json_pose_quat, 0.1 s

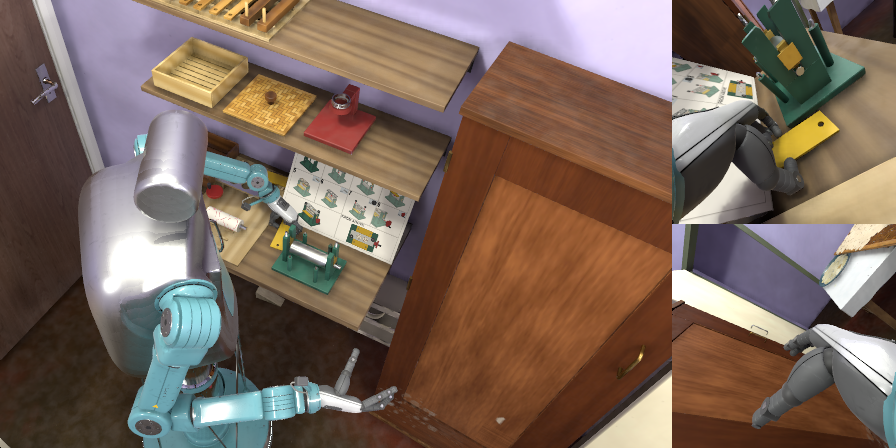R 395 -348 312, 87 48 14, 50 -81 -31, 96, tips 15 -12 123, 21 106 124, 4 106 125. L 375 326 12, -1 0 -100, -79 62 1, 24, tips 16 -19 107, 16 -73 108, 6 -45 65. Base. Camera 44 -839 1534, 26 58 -77, 95 -31 8
{"right": {"position": [0.395, -0.348, 0.312], "rotation": [0.304, -0.654, -0.062, -0.689], "gripper": 0.096, "thumb": [0.015, -0.012, 0.123], "index": [0.021, 0.106, 0.124], "middle": [0.004, 0.106, 0.125]}, "left": {"position": [0.375, 0.326, 0.012], "rotation": [0.005, 0.437, -0.899, -0.002], "gripper": 0.024, "thumb": [0.016, -0.019, 0.107], "index": [0.016, -0.073, 0.108], "middle": [0.006, -0.045, 0.065]}, "base": [0.000, 0.000, 0.000]}

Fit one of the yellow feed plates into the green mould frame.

{"left": {"position": [0.380, 0.335, 0.039], "rotation": [0.007, 0.488, -0.873, -0.003], "gripper": 0.009, "thumb": [0.017, -0.029, 0.104], "index": [0.018, -0.064, 0.105], "middle": [0.006, -0.045, 0.064]}}
